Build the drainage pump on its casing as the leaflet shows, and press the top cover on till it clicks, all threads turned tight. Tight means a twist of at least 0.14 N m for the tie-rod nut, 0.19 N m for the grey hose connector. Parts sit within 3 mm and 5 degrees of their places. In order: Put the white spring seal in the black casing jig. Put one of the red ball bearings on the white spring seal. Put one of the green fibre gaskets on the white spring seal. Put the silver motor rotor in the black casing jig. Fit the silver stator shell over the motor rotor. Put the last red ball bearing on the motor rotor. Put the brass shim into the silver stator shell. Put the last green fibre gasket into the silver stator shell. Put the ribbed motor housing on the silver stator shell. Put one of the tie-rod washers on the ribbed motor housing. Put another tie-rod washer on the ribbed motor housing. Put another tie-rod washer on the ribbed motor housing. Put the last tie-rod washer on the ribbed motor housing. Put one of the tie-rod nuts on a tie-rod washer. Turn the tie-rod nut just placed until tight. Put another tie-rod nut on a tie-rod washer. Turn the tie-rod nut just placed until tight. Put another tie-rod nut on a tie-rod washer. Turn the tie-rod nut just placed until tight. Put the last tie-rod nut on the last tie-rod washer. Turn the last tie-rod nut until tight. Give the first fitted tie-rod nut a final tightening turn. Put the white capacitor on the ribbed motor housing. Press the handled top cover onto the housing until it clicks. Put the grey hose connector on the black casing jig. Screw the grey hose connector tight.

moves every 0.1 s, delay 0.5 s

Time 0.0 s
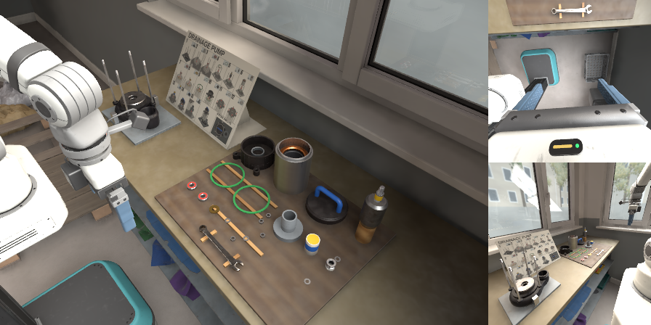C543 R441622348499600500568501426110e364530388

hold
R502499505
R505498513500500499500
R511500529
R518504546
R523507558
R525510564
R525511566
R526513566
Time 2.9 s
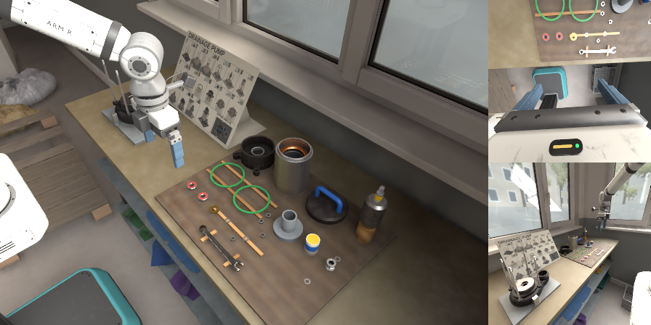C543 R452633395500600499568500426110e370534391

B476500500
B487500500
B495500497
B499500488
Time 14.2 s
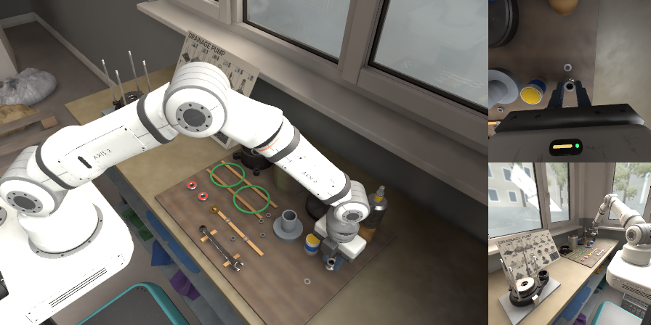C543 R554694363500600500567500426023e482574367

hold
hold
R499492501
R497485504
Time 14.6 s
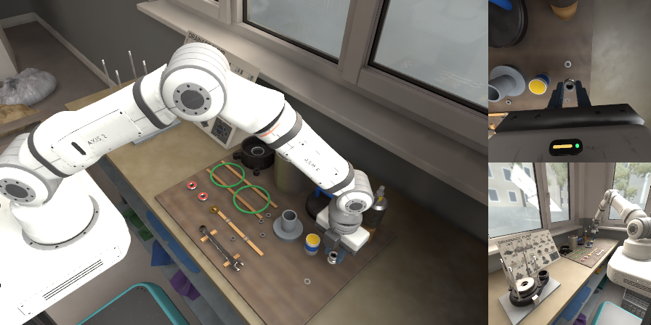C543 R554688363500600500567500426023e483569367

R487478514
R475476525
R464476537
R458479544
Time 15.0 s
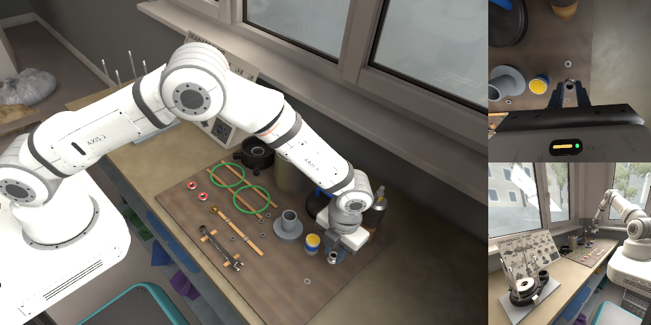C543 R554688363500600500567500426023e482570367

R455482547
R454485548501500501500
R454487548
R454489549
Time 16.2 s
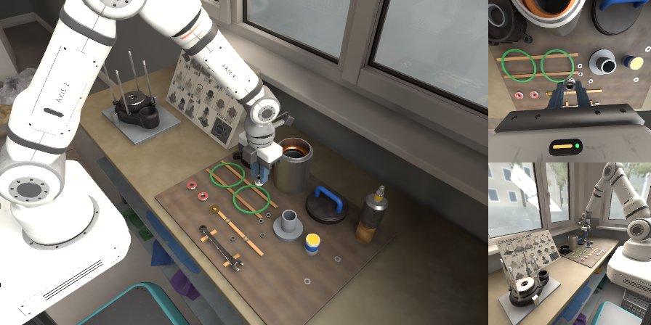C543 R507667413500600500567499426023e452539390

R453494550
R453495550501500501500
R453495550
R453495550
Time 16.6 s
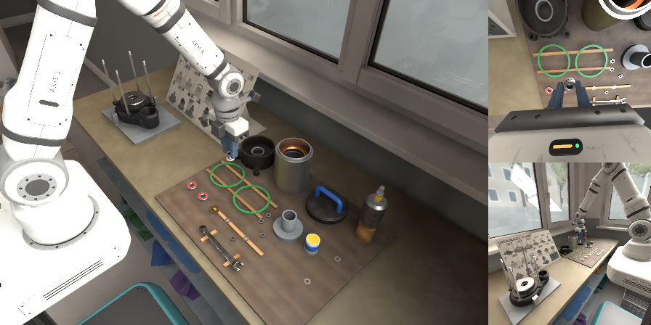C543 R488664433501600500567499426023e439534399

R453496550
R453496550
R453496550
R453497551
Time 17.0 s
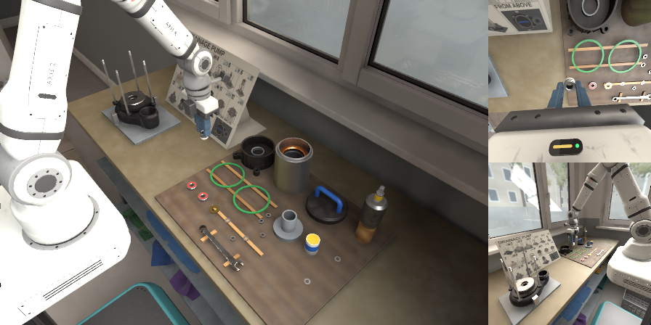C543 R465661457501600500567499426023e426532409

R453498551
R453498550
R453498550
R453499551
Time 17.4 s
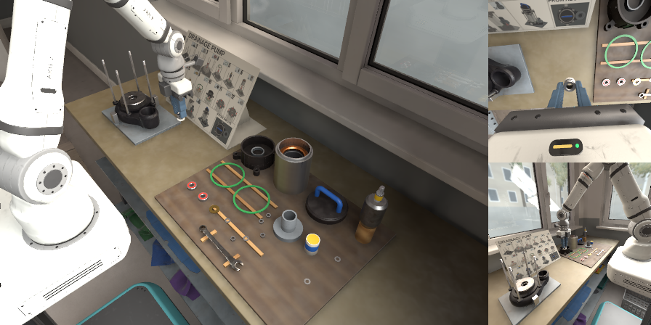C543 R445659478501600500567499426023e417534419

R453501551
R453502550
R454503548501500501500
R456504546
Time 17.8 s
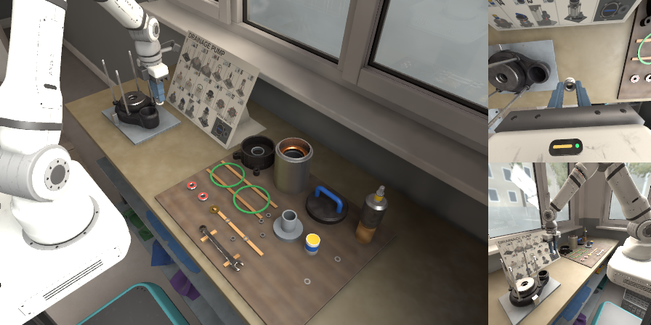C543 R425658499501600500567499426023e409539430

R464506539
R472507530
R482508520
R489509512
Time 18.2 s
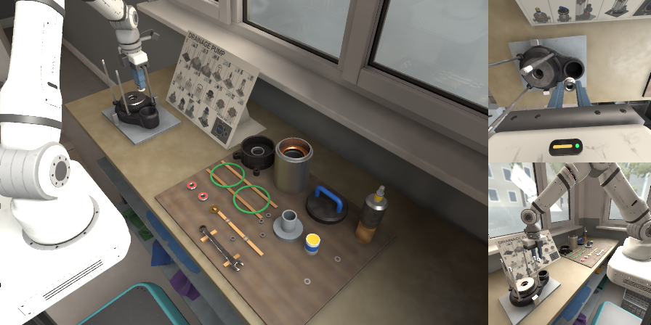C543 R408659518501600500567499426023e402546440

R495508505
R499506502
R500503500
hold
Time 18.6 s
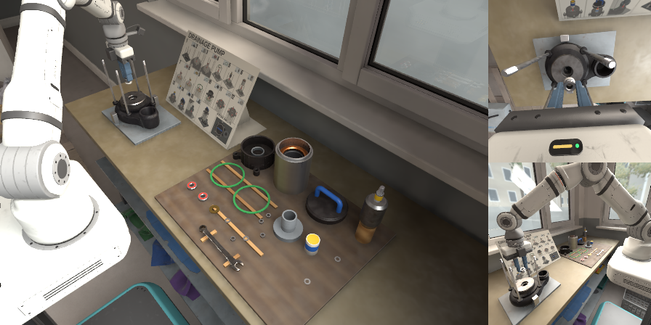C543 R393662533500600500567500426023e395558450

hold
hold
R504508497
R507517495499500500500
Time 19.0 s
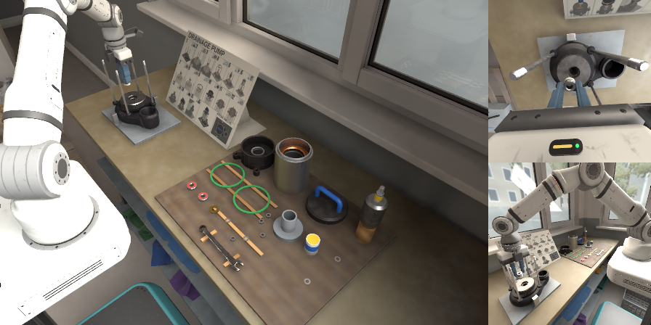C543 R391665536500600501567500426023e393562453

R506525496
R504529497
R502526498
R501520499
R500514500
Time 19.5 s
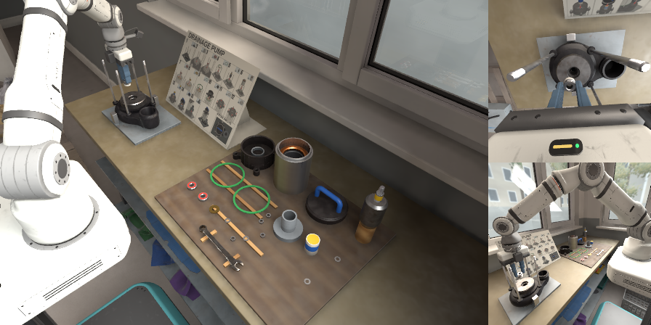C543 R392666535500600501567500426023e394562453

R499511500500500500510
R500506500500500500509
R500502500
hold
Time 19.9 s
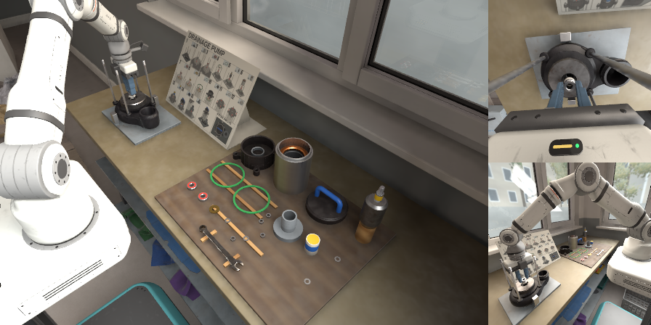C543 R394678534500600499567499425023e395567457

hold
hold
R500492500501500500510
R501481499
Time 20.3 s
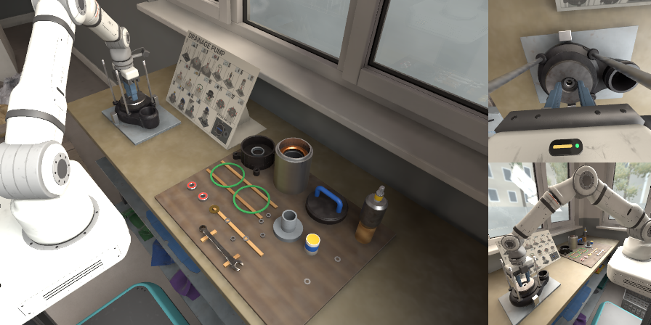C543 R394682534500600499567499425032e395569458

R503463495
R506452490
R514450479
R522457466
R529471455
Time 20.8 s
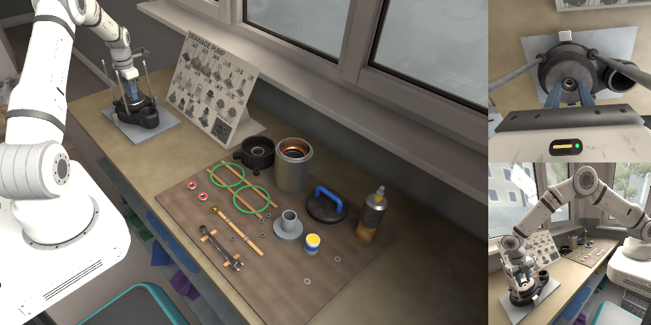C543 R394680534500600500567500426033e395567457

R534485448
R537497444
R537506443
R536513444
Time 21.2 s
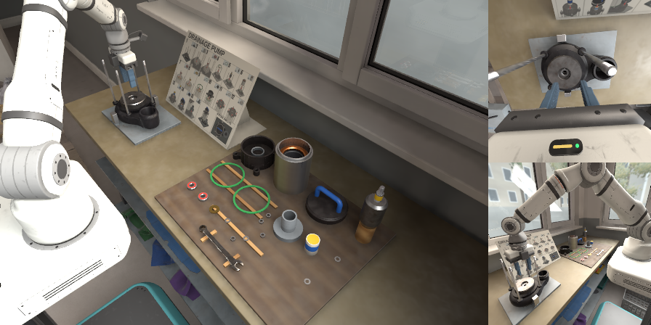C543 R397663529500600501567500426042e396556449

R536517445
R536520446
R536523446
R535525447
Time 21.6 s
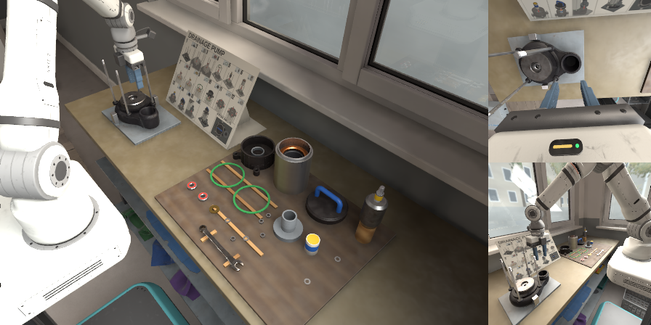C543 R411655508500600501567501426042e402541433

R534527447
R534528448
R534529449
R533531450499500499500
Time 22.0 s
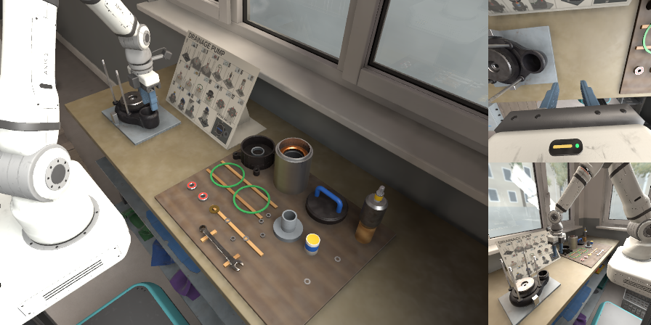C543 R428663481499600501567501426042e412534421

R532532452
R528530457
R524526465
R516519477
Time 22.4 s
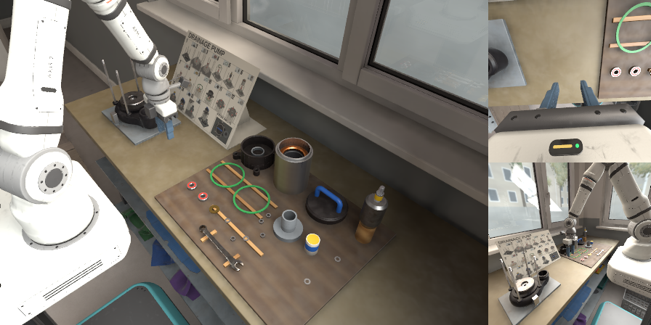C543 R440673461499600501567501426042e419534418

R509512487
R504506494
hold
hold
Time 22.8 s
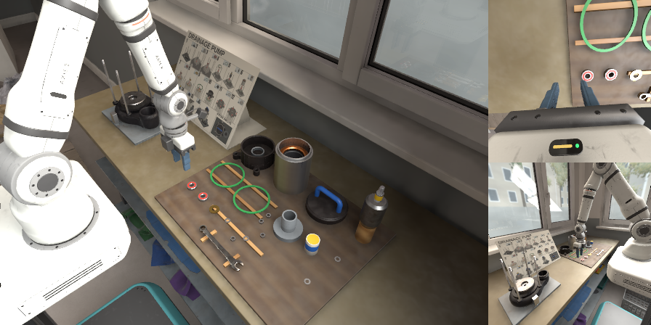C543 R453687440499600500567501426042e434539417

hold
R502504500
R503510499
R502514500
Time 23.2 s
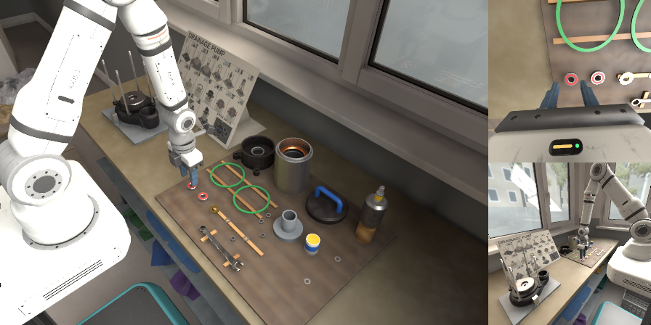C543 R458693433500600500567500426042e442543417

R501513500
R500510500
R500507500
hold
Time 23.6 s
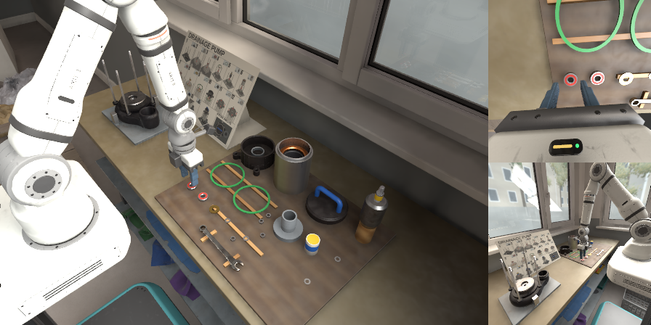C543 R458693433500600500567500426042e442544417

hold
R500500499500499500480
R500500499
R500500500500500500500
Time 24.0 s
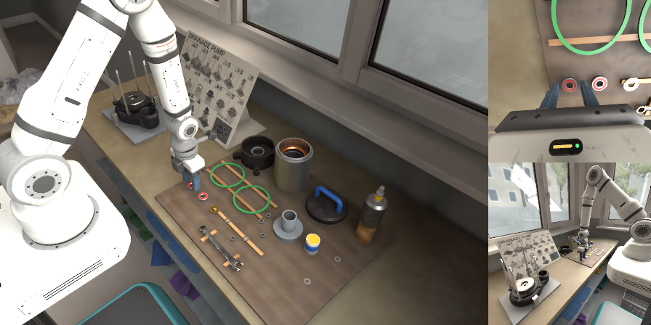C543 R459699433500600500567500426042e446548421

hold
hold
hold
hold
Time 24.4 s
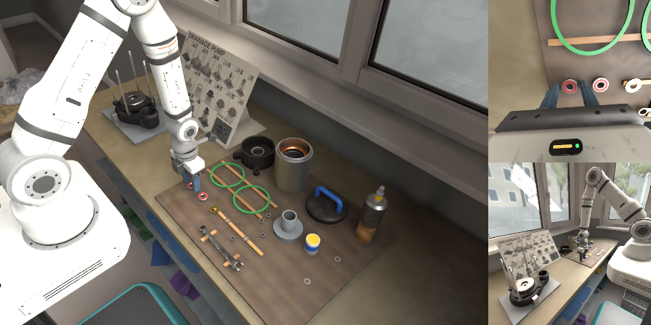C543 R459700433500600500567500426039e447549421

hold
R499494501
R497488505
R489481516
R481477528
R473473540
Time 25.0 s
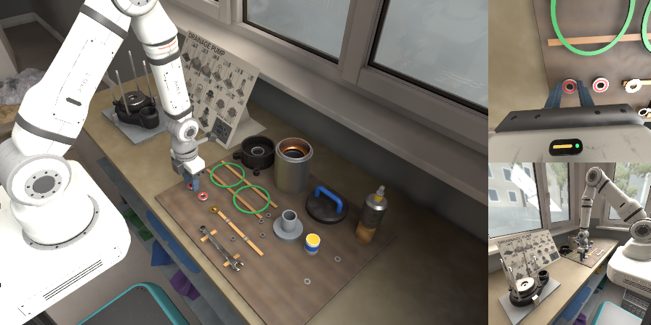C543 R459700433500600500567500426031e447549421

R468470548
R466469552
R465470553
R464471553
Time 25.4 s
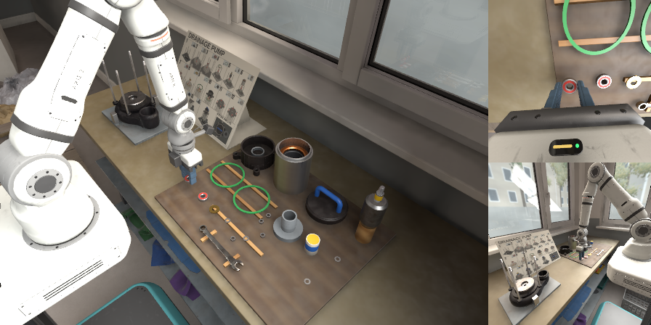C543 R456694438500600500567500426031e442546420

R464472554
R464474554
R465476554
R464478554
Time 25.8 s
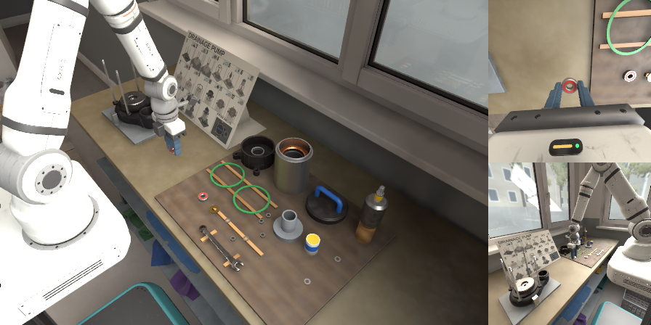C543 R441680461501600499567499426031e421538423

R464479555501500501500
R463482556
R463486556
R463491557
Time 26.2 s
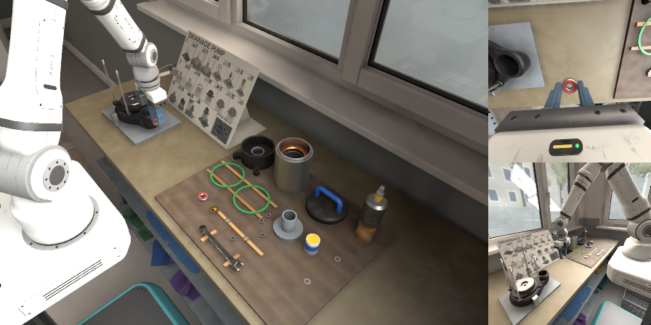C543 R428669481501600499567499426031e413537426

R463498556
R467510550
R473522542
R482531528
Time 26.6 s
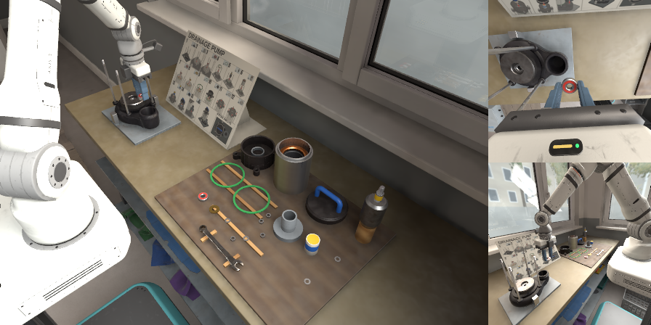C543 R410661508500600500567499426031e402543436

R491534515
R497527505
R500519501
R501512499
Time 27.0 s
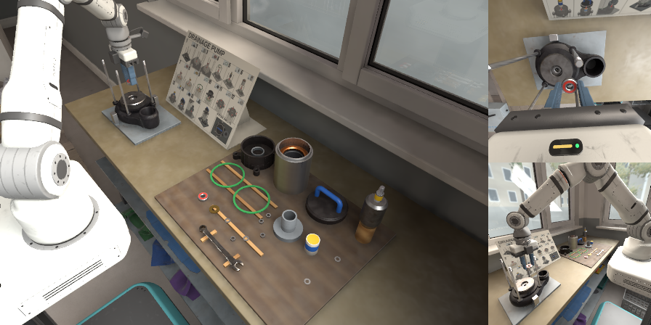C543 R397663528501600499567499426031e397553447

R501507500
R500503500
hold
hold
